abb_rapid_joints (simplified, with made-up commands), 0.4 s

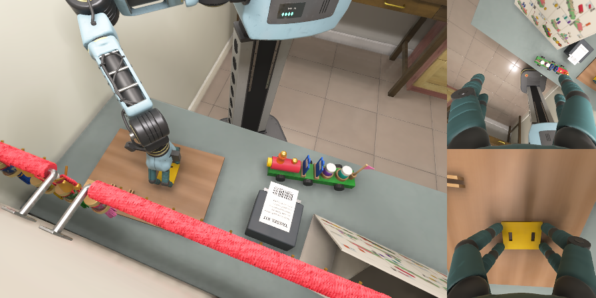R joints 100 91 -126 110 80 -65 -135, 357 -440 804, 0 1 -100, -91 41 0, 59, tips 19 -37 131, 19 38 131, -19 38 131, -19 -37 131. L joints 139 12 -138 41 -35 108 -73, 539 206 1261, 0 0 -100, 0 -100 0, 112, tips 19 66 131, 19 -66 131, -19 -66 131, -19 66 131. Torso joints 684. Base. Camera 694 -369 1463, -49 14 -86, 23 97 3
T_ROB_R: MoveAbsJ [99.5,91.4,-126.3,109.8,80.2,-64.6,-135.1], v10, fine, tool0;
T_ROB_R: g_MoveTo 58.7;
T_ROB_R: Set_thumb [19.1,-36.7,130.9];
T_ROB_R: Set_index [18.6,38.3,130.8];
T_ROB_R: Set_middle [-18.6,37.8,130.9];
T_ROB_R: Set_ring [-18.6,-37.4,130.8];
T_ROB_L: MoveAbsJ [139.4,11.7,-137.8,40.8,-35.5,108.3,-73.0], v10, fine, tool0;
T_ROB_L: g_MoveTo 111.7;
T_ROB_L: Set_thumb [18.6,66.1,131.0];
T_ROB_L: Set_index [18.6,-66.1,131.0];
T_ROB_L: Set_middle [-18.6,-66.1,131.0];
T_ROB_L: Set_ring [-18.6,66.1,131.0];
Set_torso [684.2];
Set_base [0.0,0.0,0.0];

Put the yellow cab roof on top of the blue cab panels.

T_ROB_R: MoveAbsJ [98.2,83.8,-125.9,110.1,80.8,-63.4,-125.6], v80, fine, tool0;
T_ROB_R: g_MoveTo 43.9;
T_ROB_R: Set_thumb [19.0,-32.1,131.0];
T_ROB_R: Set_index [18.6,32.0,130.3];
T_ROB_R: Set_middle [-18.6,32.3,130.5];
T_ROB_R: Set_ring [-18.6,-32.2,130.3];
T_ROB_L: MoveAbsJ [139.3,11.6,-137.8,40.5,-35.5,108.4,-73.1], v10, fine, tool0;
Set_base [-0.1,0.1,0.0];
